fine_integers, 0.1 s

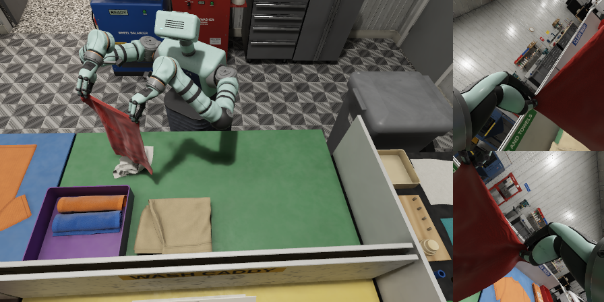R 621 -75 1252, 53 0 -85, 81 31 51, 0, tips 14 34 103, 18 47 105, 4 47 104. L 623 148 1252, 53 0 -85, -85 4 -53, 0, tips 14 -34 103, 18 -46 105, 3 -45 104. Base. Camera 1039 682 1953, -53 -24 -81, -47 88 5
62143,-7479,125186,15614,21468,4503,37,1422,3438,10277,1776,4730,10460,374,4740,10391,62275,14832,125150,-18609,19391,-5344,0,1441,-3418,10281,1756,-4629,10469,338,-4477,10362,0,0,0

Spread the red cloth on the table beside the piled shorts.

62205,-7623,125174,15622,21461,4484,60,1412,3855,10124,1723,4140,10241,374,4719,10341,62319,14896,125158,-18613,19382,-5338,22,1371,-3975,10076,1742,-4096,10242,339,-4436,10349,-120,65,95
